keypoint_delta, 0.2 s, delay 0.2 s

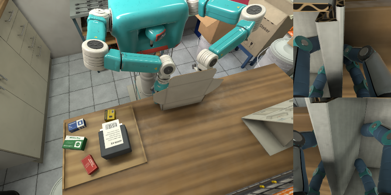R 49 661 405, -9 98 -17, 85 -2 -53, 55, tips 0 -33 123, 40 0 123, 0 35 123, -34 0 123. L 264 673 457, 4 99 -13, 52 10 85, 11, tips 0 5 123, 19 0 118, 0 -19 120, -5 0 122. Base. Camera 1488, -3 85 53, 100 4 0

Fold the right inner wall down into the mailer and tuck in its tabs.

R500501499504500497493500504t500508500i500500500m500501500r508500500 L500506501496500491507502509t500473478i478499487m499526484r534500468 B500500500
